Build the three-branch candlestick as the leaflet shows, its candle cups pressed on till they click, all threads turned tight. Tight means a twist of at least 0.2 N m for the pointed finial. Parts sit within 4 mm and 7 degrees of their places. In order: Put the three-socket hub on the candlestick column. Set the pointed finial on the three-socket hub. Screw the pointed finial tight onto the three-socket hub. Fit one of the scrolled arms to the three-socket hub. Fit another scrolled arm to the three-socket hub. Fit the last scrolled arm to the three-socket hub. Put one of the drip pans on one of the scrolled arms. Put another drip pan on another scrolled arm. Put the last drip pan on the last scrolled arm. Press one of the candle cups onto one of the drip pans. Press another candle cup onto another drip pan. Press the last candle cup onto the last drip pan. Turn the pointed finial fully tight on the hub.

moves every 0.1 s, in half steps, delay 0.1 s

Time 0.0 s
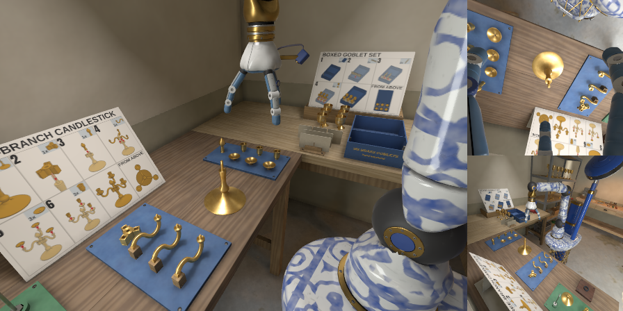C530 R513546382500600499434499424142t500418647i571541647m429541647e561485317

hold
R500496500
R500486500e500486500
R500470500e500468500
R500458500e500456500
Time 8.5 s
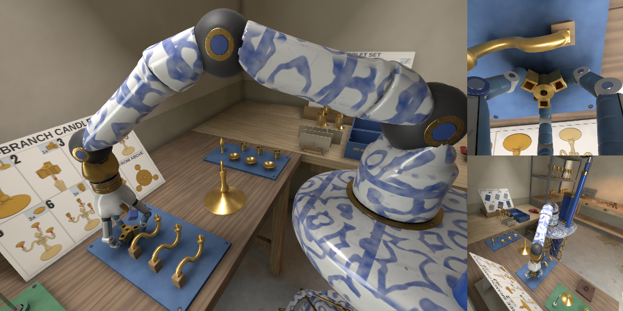C530 R426611348500600500406500466048t500467646i526515646m472517646e497505345

R532444524500492500500
R550436540500490500500
R567434551498488499500
R576434558498486499500
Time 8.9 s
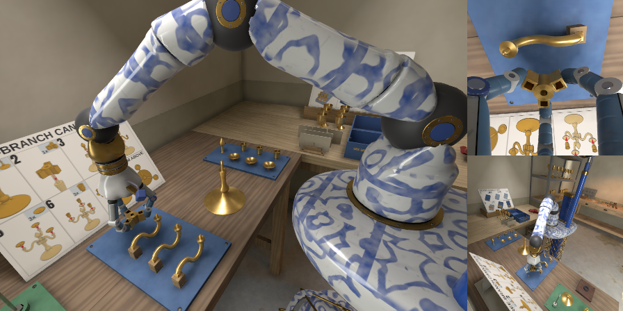C530 R432602352499600500408500462048t500467646i526515646m472517646e502495348

R577436561500484497500
R577438561501484498500
R577438561501486498500
R581440559500486497500
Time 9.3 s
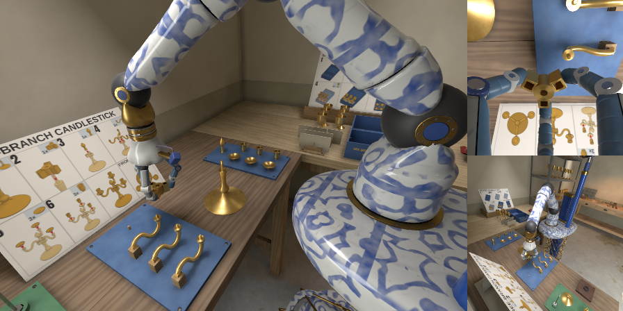C530 R448588365499600500412499452048t500467646i526515646m472517646e515479355

R583444556500486497500
R590456553500488497500
R598470549500488497500
R595486542500488497500
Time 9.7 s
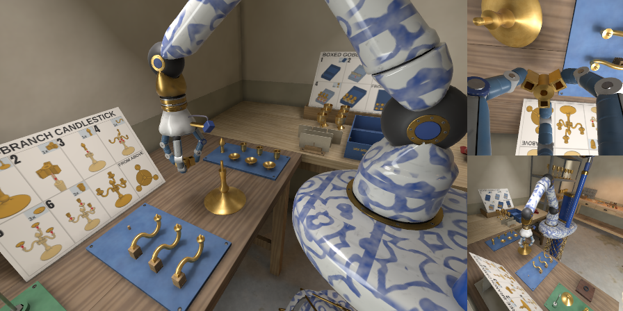C530 R465577376499600500418499443048t500467646i526515646m472517646e531468358

R588496532501492498500i472485486
R566502521501494498500
R545504512
R523502506
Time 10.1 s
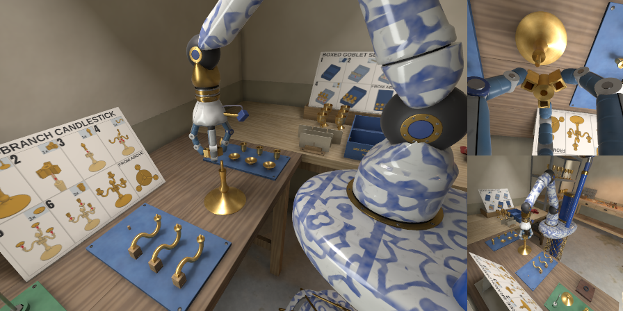C530 R483576383499600500422499438048t500467646i526515646m472517646e542462358

hold
hold
hold
R500502500
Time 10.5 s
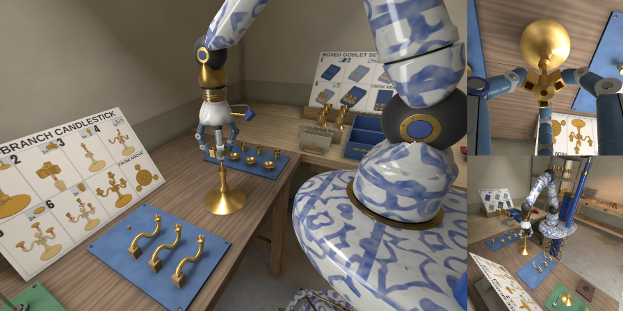C530 R486576384500600500422500438048t500467646i526515646m472517646e544461358

R504506498
R507508497
R507508497
R504508498499500502500
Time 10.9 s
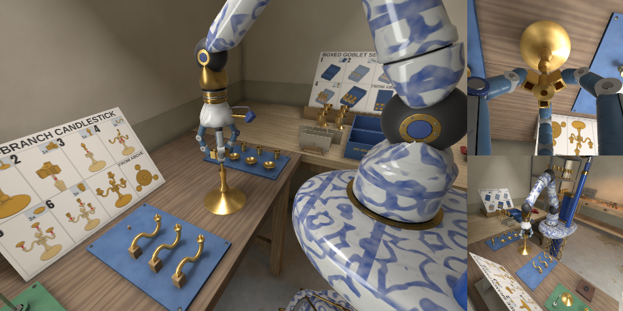C530 R486577384500600500422500438048t500467646i526515646m472517646e543462358

R501508498
R500510500
R502510501i472486486m529484486
R502510501
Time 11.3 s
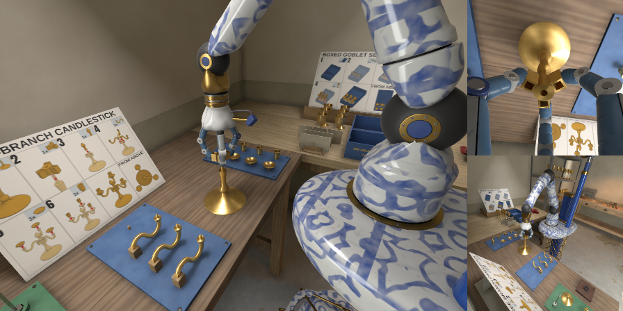C530 R487580383499600500422499438048t500467646i526515646m472517646e543462359

R500510500
R500510500
R501510498
R501510498
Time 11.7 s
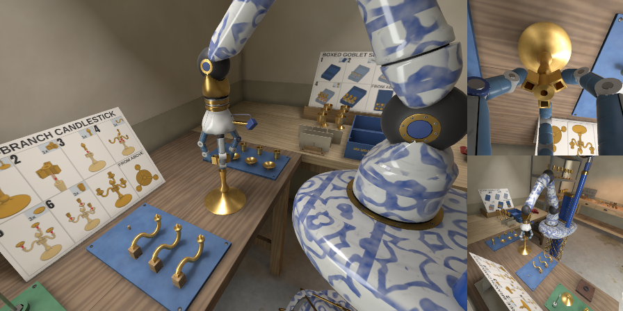C530 R487582384499600499422499438048t500467646i526516646m472517646e542463360

R500510500
R500510500
R500510500
R500510500e490504498
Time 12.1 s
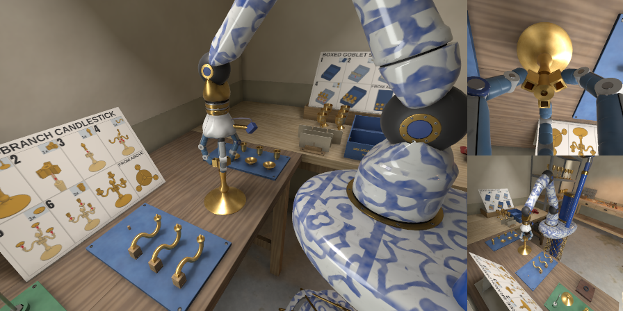C530 R487585383499600499422499438048t500467646i526516646m472517646e540464361

R500510500
R500510500
R500510500
R500506500
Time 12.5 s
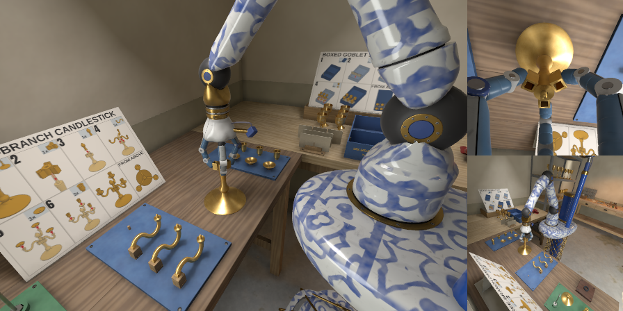C530 R487587383499600499422499438048t500467646i526516646m472517646e538465361

R500498500
hold
hold
hold
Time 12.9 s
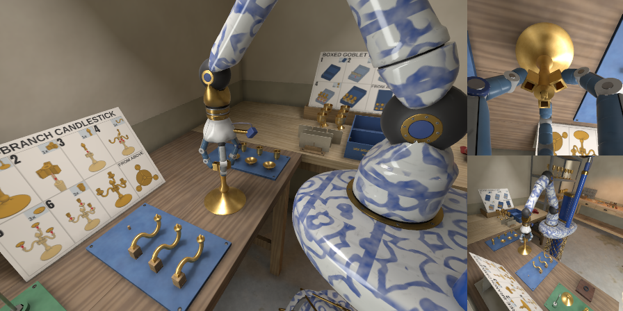C530 R487587384499600500422499438048t500467646i526516646m472517646e538465361

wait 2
Rt500515495i479489491m521489491
R500498500t500504499i494497498m507497498
R500494500t500499500i501500500m499500500
R500490500t500499500i501501500m499500500
R500478500t500498500i501501500m499501500
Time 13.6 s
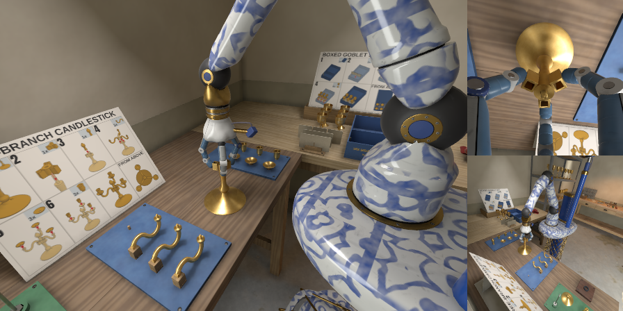C530 R487586384499600500422499438052t500465646i528517647m470518647e539464361

R500466503500498500500t500498500i501501500m499501500
R500452517498490499500t500494500i507504500m495503500
R498450538498480499500t500494500i508504500m494503500
R497470571501470498500m495502500
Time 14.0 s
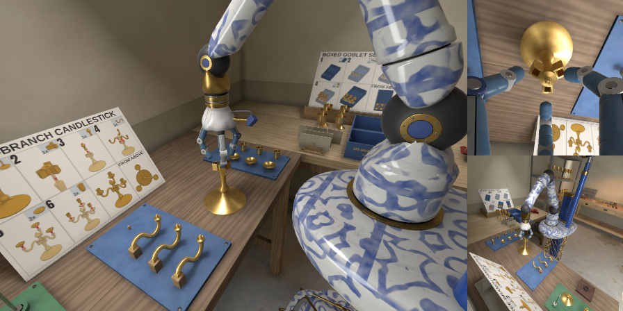C530 R487579386499600499425499434059t500461646i531519647m468520647e542462360

R495498594501464498500
R493518607501464498500
R494528610500466500500
R496532611502466501500
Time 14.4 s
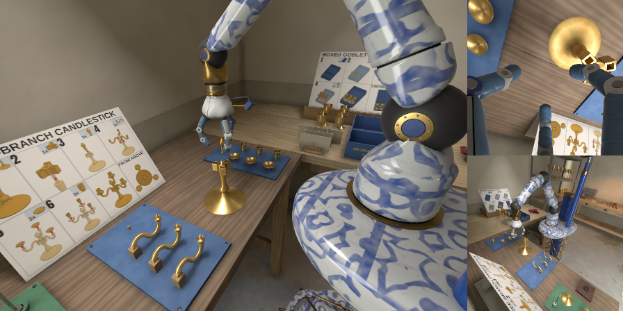C530 R485579406500600499444499417067t500458646i536521647m464521647e541466369

R497534610503466500500
R495532609503464500500
R495532609502464501500
R494532610502466501500
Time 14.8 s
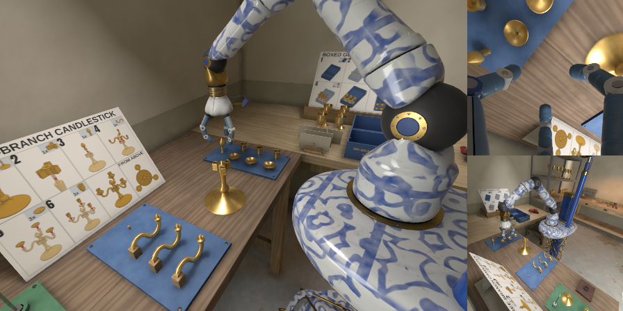C530 R484585429501600499467499406067t500458646i536521647m464521647e538478384

R493532607502466501500
R494530600503468500500
R496528590503472500500
R495520567503478502500
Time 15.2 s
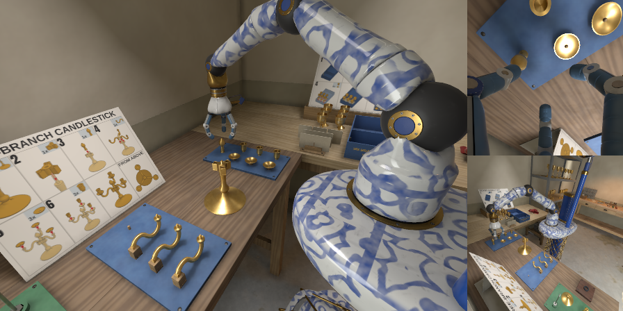C530 R483592451501600499491499400067t500458646i536521647m464521647e536494398

R496514544503486502500
R498506520
hold
hold
